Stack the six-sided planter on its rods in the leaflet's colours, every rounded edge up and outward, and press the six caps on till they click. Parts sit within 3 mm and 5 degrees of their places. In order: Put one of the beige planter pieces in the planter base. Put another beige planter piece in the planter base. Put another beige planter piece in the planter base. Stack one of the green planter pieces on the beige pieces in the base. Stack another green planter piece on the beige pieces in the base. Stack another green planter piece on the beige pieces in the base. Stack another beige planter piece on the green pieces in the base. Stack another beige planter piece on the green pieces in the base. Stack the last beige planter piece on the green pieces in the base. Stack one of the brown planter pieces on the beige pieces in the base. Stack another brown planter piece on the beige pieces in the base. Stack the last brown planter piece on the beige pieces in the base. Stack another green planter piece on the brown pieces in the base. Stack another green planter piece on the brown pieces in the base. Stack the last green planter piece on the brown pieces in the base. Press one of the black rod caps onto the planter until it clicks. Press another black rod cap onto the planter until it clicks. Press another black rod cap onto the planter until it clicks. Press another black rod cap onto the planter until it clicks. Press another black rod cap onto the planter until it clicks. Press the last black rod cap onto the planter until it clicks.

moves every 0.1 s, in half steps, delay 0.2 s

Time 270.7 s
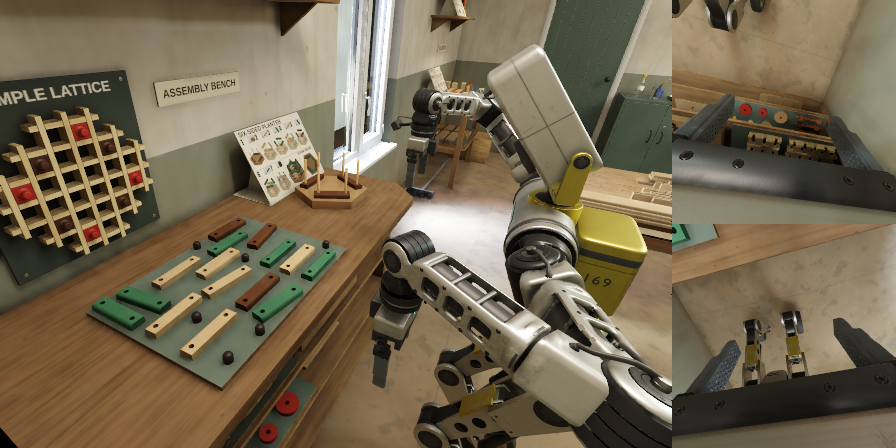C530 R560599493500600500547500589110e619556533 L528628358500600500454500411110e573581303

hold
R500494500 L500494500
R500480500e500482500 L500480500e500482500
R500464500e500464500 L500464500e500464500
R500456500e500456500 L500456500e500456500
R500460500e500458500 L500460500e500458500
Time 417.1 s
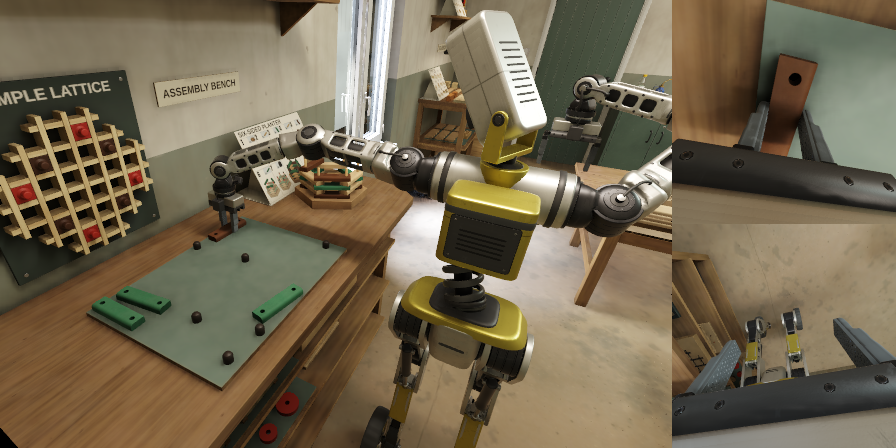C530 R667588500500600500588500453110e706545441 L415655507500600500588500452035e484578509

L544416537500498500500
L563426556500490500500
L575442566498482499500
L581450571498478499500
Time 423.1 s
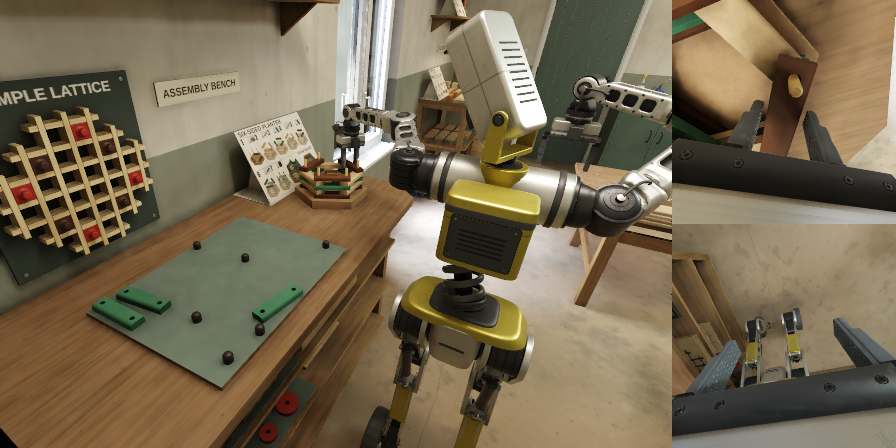C530 R667588500500600500588500453110e706545441 L516631604500600500584500554048e556574544

L497440498
L485420480
L468422460500498500500
L448452434500494500500
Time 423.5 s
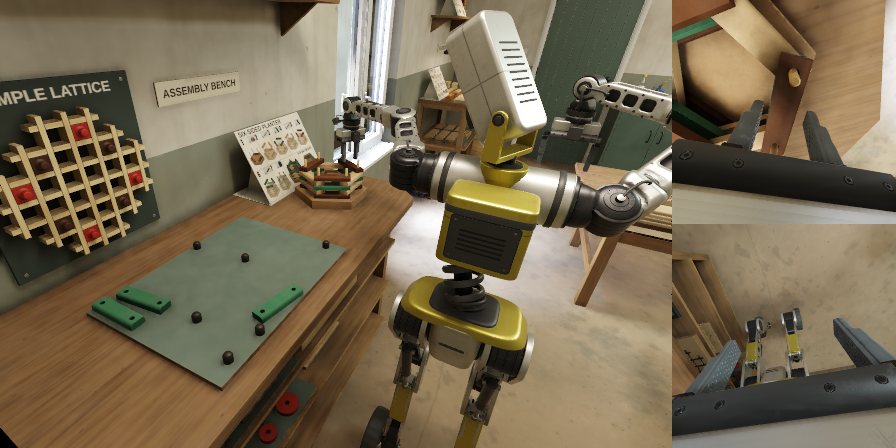C530 R667588500500600500588500453110e706545441 L515622603500600500584500554048e556571543

L434484413500492500500
L425498404500490500500
L424500402499488502500
L424502402497488500500
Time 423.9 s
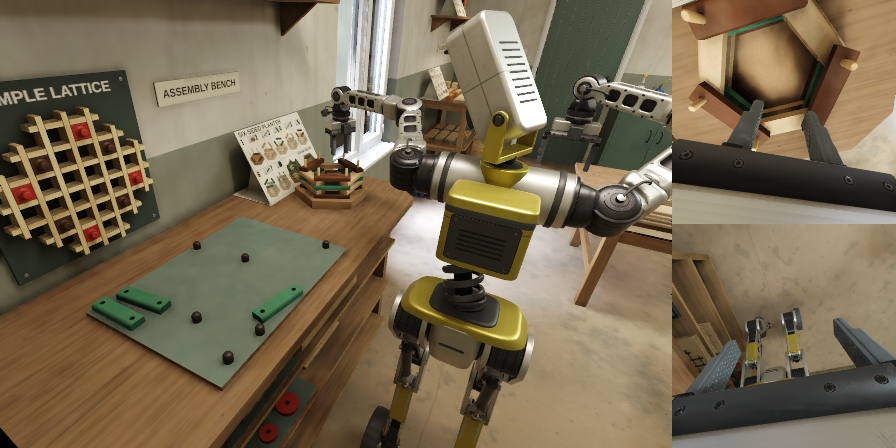C530 R667588500500600500588500453110e706545441 L503614587500600501582500558048e559563541

L424502402498488499500
L424506402500486500500
L424510402499486502500
L424514402499486502500
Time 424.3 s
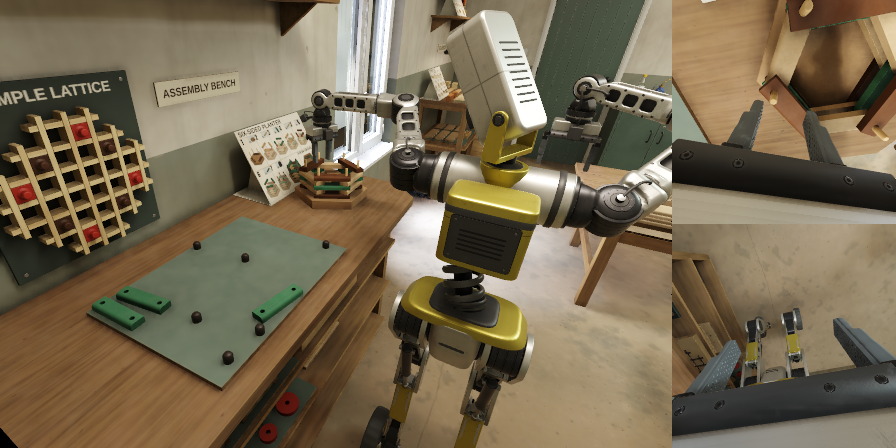C530 R667588500500600500588500453110e706545441 L486614566501600500576499565048e555559541

L425518404499484502500
L427524405500484500500
L426528407500484500500
L426532407499484502500
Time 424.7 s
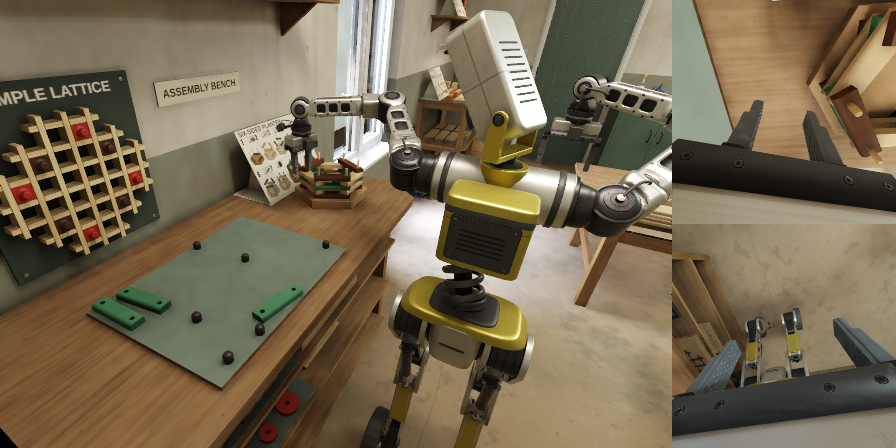C530 R667588500500600500588500453110e706545441 L470617544500600500568500574048e544558541

L427532405499484502500
L427530405500484500500
L426530407500484500500
L426532407499486502500
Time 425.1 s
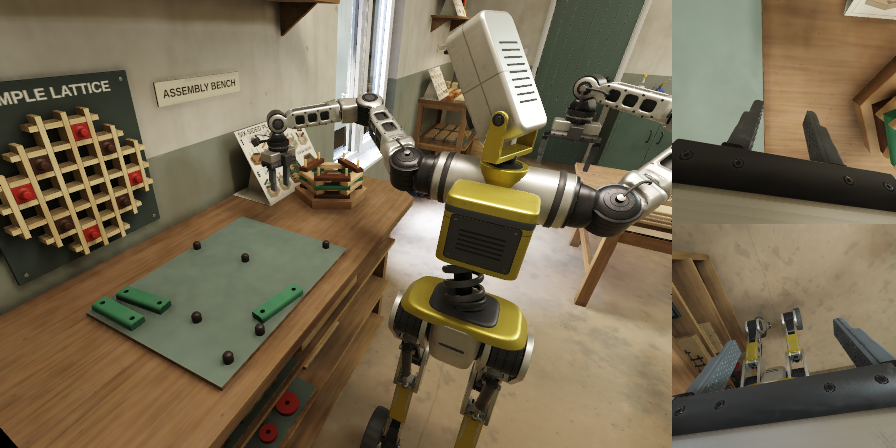C530 R667588500500600500588500453110e706545441 L454624523500600500558500581048e527560538

L427530408499486502500
L427530408500486500500
L427530405502486501500
L427532405500486503500
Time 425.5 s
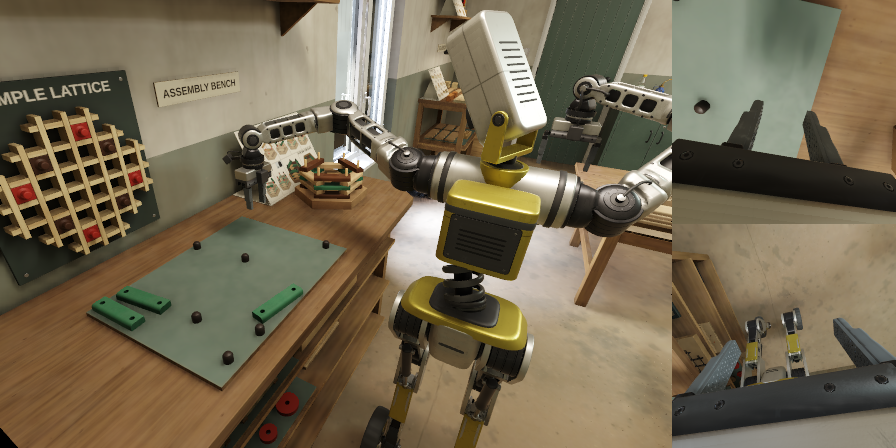C530 R667588500500600500588500453110e706545441 L438631502500600500549500587048e507564530

L427532408499488502500
L428530411500490500500
L434526415502490501500
L448522434500492503500
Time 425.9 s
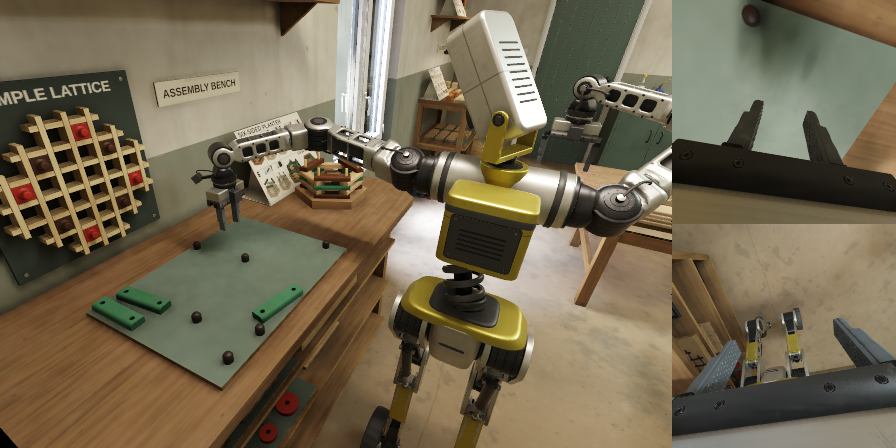C530 R667588500500600500588500453110e706545441 L422638481501600500540500592048e488574514

L463514456
L480506480
hold
hold
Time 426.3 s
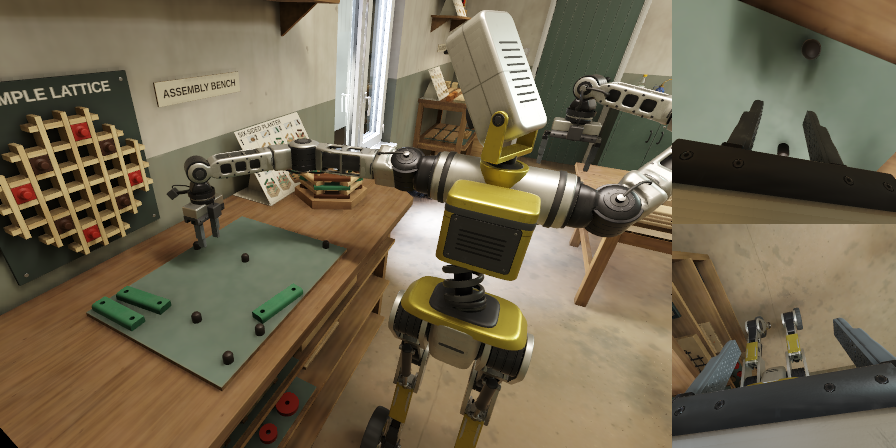C530 R667588500500600500588500453110e706545441 L412642468500600500536500593048e479585497

hold
L500500500
B493500500
B481500500
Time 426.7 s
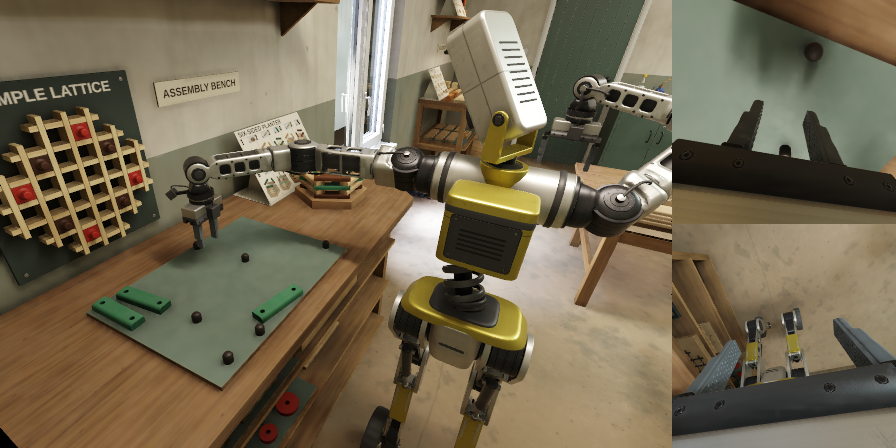C530 R667588500500600500588500453110e706545441 L411642468499600500536500593048e478585496

B467500501
L498502496501498498500 B455500501
B446500501
B441500501
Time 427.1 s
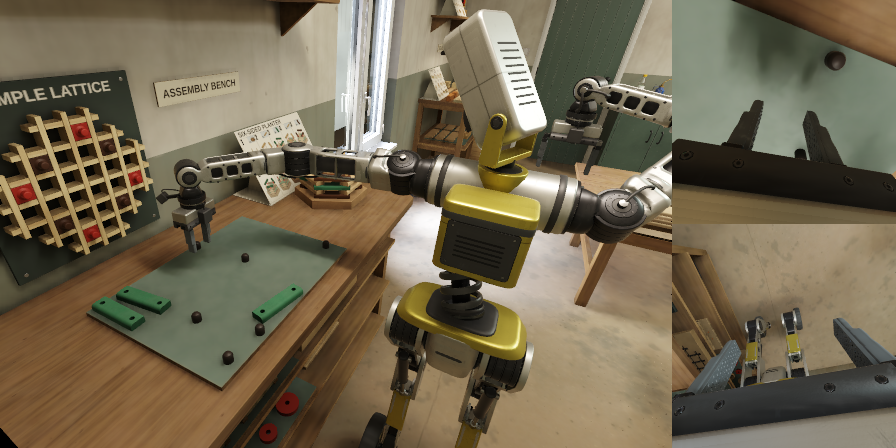C530 R662588491500600500588500453110e703545434 L407642459499600500536500593048e475585489

B440500501
B442500501
B447500501
B454500501
